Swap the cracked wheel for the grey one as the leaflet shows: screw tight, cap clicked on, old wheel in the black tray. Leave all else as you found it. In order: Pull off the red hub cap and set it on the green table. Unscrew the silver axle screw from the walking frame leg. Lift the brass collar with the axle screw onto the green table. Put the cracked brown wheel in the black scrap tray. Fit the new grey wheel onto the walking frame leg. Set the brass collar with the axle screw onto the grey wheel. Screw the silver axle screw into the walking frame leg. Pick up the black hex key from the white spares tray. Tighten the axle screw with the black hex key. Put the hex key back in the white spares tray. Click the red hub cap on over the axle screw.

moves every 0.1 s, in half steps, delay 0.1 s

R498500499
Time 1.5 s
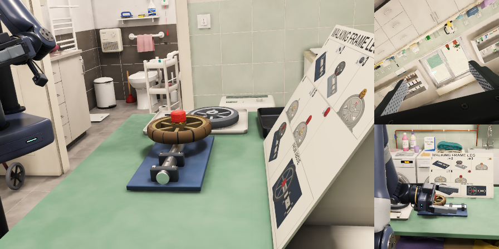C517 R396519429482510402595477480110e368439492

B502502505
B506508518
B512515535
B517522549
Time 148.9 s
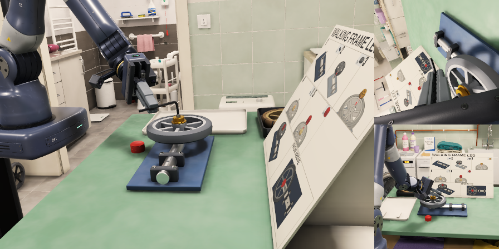C517 R481548437538548421478588542004e419448497

R488502519503520500500
R489502521503520500500
R489502521501520501500
R489502521501520501500
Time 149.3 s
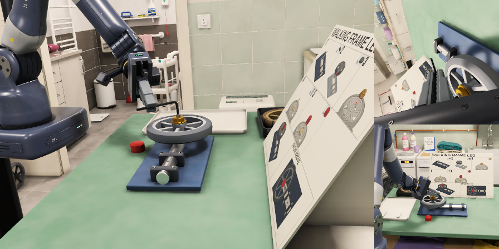C517 R480548439525548416485588545004e422449500

R491502522501520501500
R491502522501520501500
R492502524503520500500
R492502524503520500500
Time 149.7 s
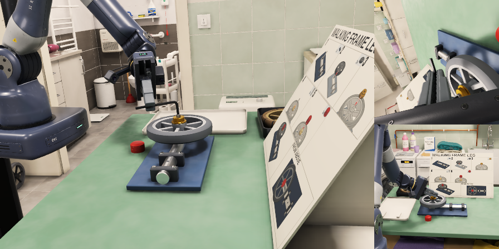C517 R479548442512547413492588547004e426451501

R493502525501522501500
R493502525501522501500
R495502527503520500500
R496502525503520500500
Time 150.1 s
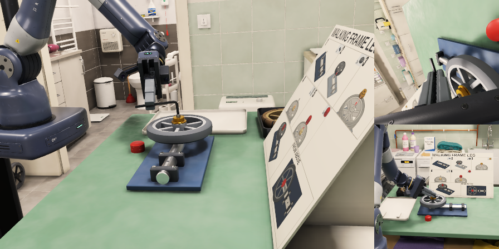C517 R479549444498547412500588547004e430454503

R496500523503516500500
R496500520503508500500
hold
hold
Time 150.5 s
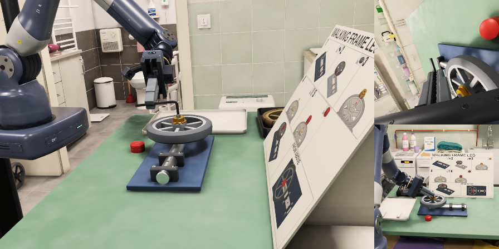C517 R479549445491548412504588547004e431455503

R500500508503490500500
R500500500503476500500
R502500493503470500500
R505500490501472501500
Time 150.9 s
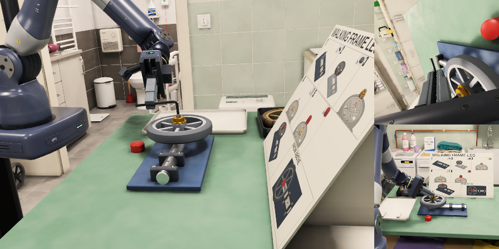C517 R479549445500548412499588548004e428452503

R505500493501482501500
R503500497
hold
R503500500500498500500
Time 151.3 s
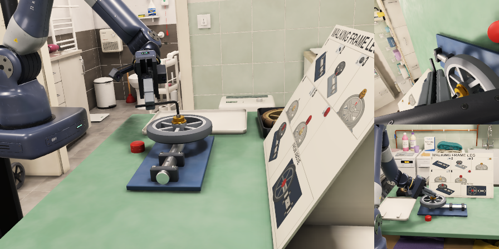C517 R479548443509549413494587548004e426451502

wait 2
R499498499
R497496500
R496494498
R497492500
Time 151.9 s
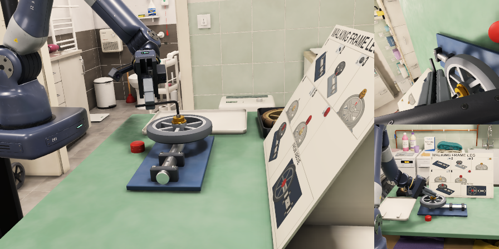C517 R479548443510549413493587548004e425451502

R497490500
R497490500
hold
hold
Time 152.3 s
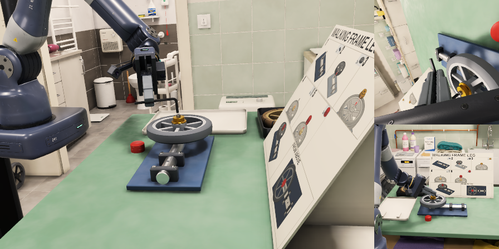C517 R479546443510549413493587548004e424450502

R499498499
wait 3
R499500499
hold
R499500499
R499500499
hold
hold
R500478500
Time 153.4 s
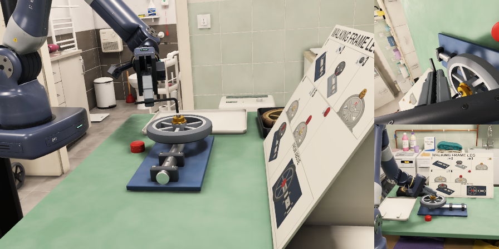C517 R479546443510549413494587548004e424450502

R501458501500496500500
R507460513502478496500
R513478526505458493500
R518496538510444493500
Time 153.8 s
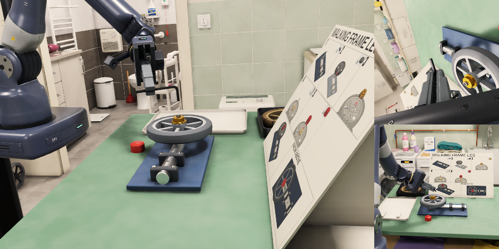C517 R481539446524549416488587548004e414445503

R521512546517438492500
R521520555527444491500
R517524560540452490500
R516522561553466489500
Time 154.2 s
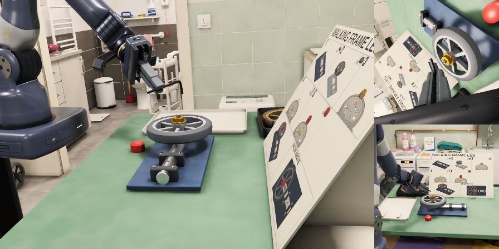C517 R486543457558559444472579555004e403441503

R512522560563478491500
R513520559565486491500
R512518557564490495500
R512516557564486501500
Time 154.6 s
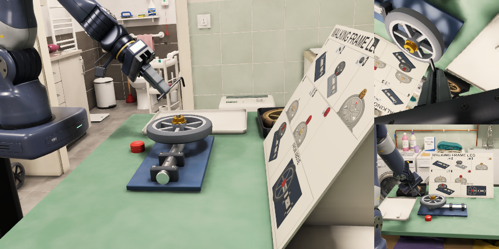C517 R489548470567573483467548581004e400440500

R510516558563480507500
R508514558550466516500
R505516555535452523500
R499516550522446529500
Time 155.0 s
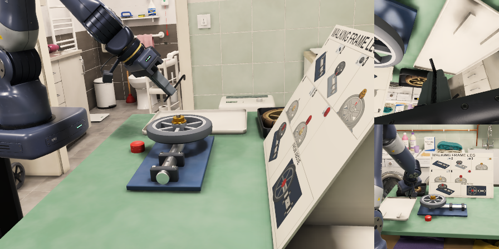C517 R491551482556579526443513581004e407443494

R497516544511444533500
R494516538503444535500
R492514532497446538500
R490512528490448539500
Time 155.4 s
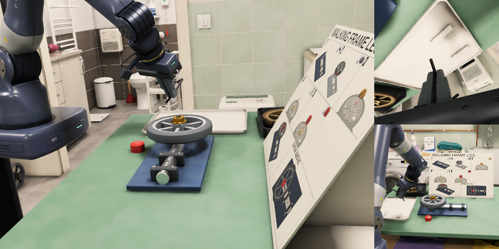C517 R490555491518587545415491552004e420449491

R492512527484450542500
R492512524480454543500
R492510521476456544500
R492512515471460543500
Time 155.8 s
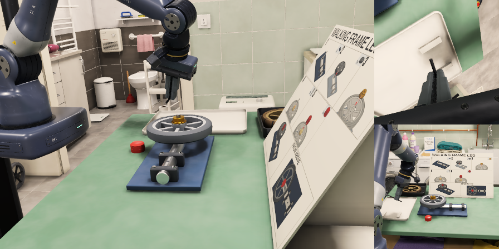C517 R488558497474592530409467523004e435458496

R494516511467464541500
R495538510476476527500
R497562506490490512500
R497562500497498503500
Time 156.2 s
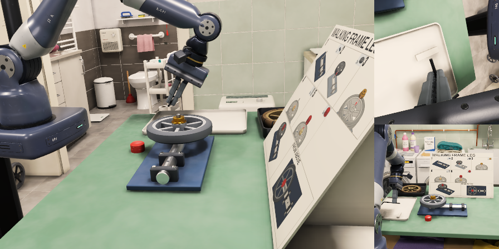C517 R488566499451587508414450514004e446468502

R497546500
R497522500
R497506500
hold
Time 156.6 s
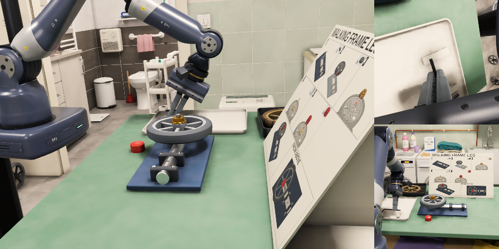C517 R488573499451587508414451514004e449471502

hold
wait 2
R499502499496498501500
R500506497493494501500
R500508500493494501500
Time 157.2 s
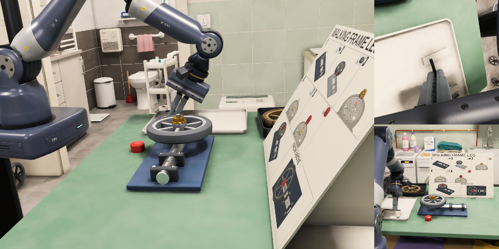C517 R488574499451587504414450514004e449472503

R499506499496496501500
R499506499
R499508499
R497510500
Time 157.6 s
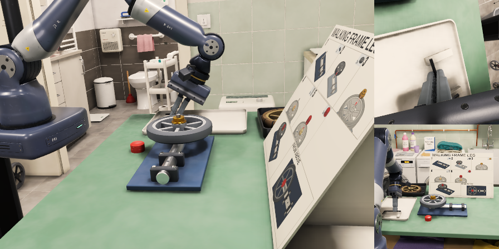C517 R488576499450587502414450513004e451473503

R497508500
R497498500
hold
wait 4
R497496500500500500510
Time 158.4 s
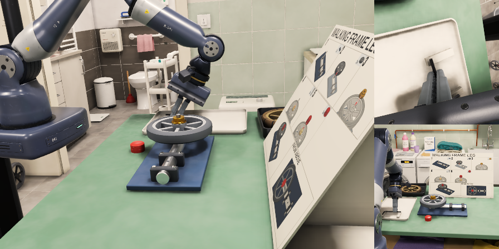C517 R488576499450587502414450513004e451473503

R497494500500500500512
hold
R499496499
R499498499
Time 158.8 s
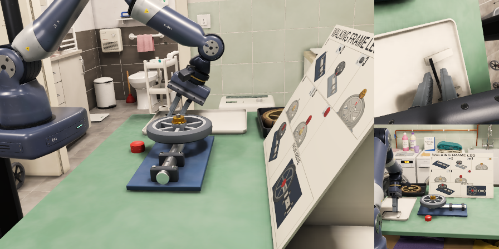C517 R488575499450586502414450513016e450473503

R499496499
R507484499
R513464496499498499500
R505440487499486493500
R492420477499472484500
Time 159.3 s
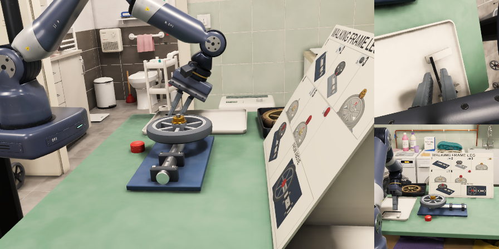C517 R490570498451587500414451512016e448470504

R480408470498464480500
R475410464499458479500
R468428453498454477500
R458448443498452474500
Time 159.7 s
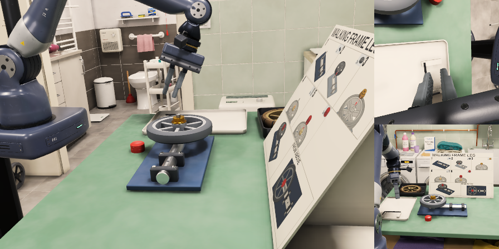C517 R486551491467593487407465486016e429453505

R453470437498450474500
R452484433498448474500
R450494429498448472500
R449498430498448472500
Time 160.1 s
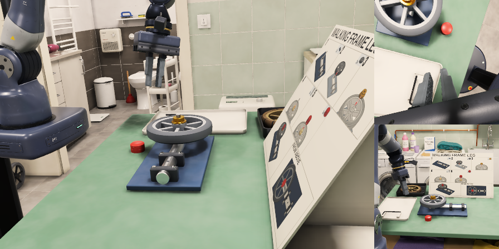C517 R476545477493597478414482451016e407442503

R452502433497448473500
R456506437497448473540
R463520445500454476540
R469536452499464482540
